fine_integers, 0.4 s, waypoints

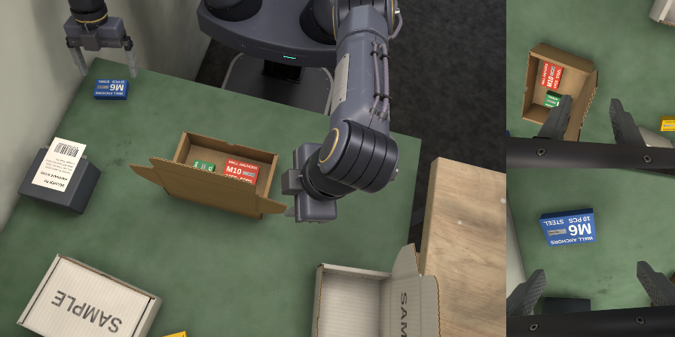R 440 -322 908, 33 8 -94, -23 97 0, 106. L 652 158 1023, 0 -25 -97, 96 28 -8, 44. Base. Camera 843 142 1629, -34 -9 -93, -28 96 1
43998,-32153,90776,-3300,27769,596,10607,65230,15839,102286,17699,23969,-3069,4432,0,0,0

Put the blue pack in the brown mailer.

41760,-35964,90684,-3688,27737,667,10608,65221,15827,102294,17694,23964,-3071,4432,-1,-2,-1
